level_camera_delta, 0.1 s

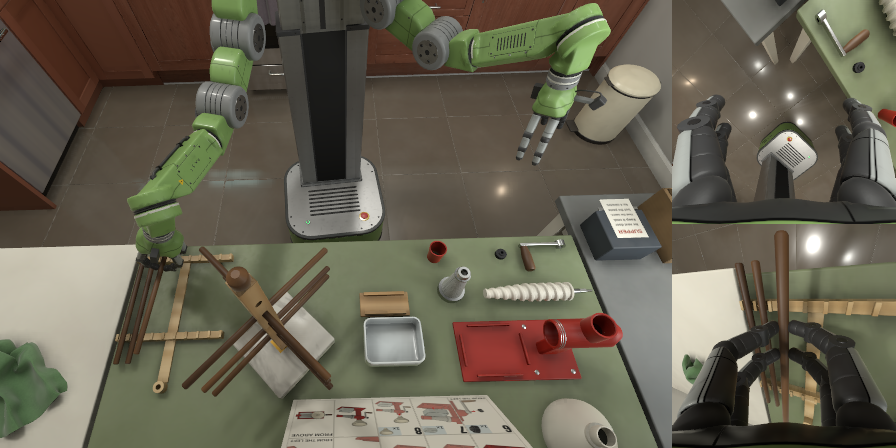R -443 782 356, -36 93 -1, 93 36 -1, 7, tips 18 -12 146, 18 12 146, -18 12 146, -18 -12 146. L 485 644 607, 14 98 -14, -63 -2 -78, 126, tips 18 74 147, 18 -74 147, -18 -74 147, -18 74 147. Base. Camera 854, -2 86 50, 100 2 0

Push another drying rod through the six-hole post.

R543481521497509495493t500506498i500491497m500491497r500509497 L500500500 B500500500
